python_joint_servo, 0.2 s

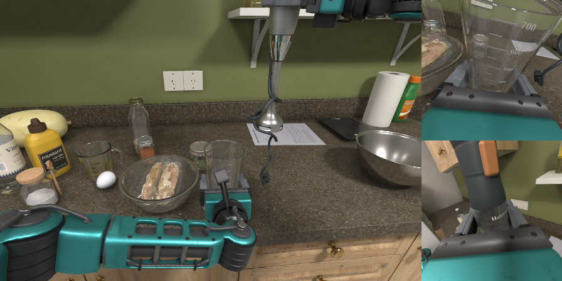R joints 144 47 -137 87 38 21 -94, 608 -182 455, 70 71 3, 72 -70 0, 61. L joints 70 1 -102 83 -13 -83 -77, 575 -81 58, 99 -4 -13, -4 -100 0, 85. Torso joints 214. Camera 132 -9 407, 88 -8 -46, -10 -100 0
right.servo_j([2.512, 0.827, -2.392, 1.520, 0.663, 0.361, -1.649])
right.gripper.move(0.061)
left.servo_j([1.215, 0.013, -1.778, 1.447, -0.235, -1.442, -1.347])
left.gripper.move(0.085)
torso.move(0.214)

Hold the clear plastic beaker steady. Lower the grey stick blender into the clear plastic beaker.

right.servo_j([2.441, 0.858, -2.320, 1.459, 0.516, 0.543, -1.545])
right.gripper.move(0.052)
left.servo_j([1.213, 0.013, -1.779, 1.445, -0.236, -1.442, -1.345])
left.gripper.move(0.079)
torso.move(0.215)
